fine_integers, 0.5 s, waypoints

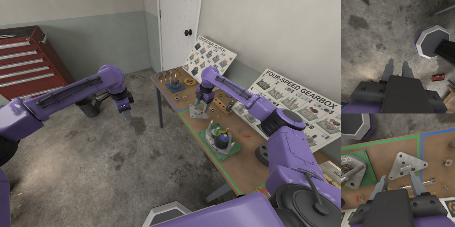R 593 -328 95, 0 1 -100, 96 27 0, 62. L 551 83 178, 0 0 -100, -98 -19 0, 26. Base. Camera 126 -19 633, 64 -16 -75, -24 -97 0
59289,-32778,9469,-18975,-24950,-39,6207,55075,8323,17845,-24242,19967,-34,2614,0,0,0

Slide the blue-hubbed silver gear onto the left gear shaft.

62074,-32465,5645,-16083,-26994,-74,6207,55097,8310,17771,-24166,20071,-13,2614,-1,0,4
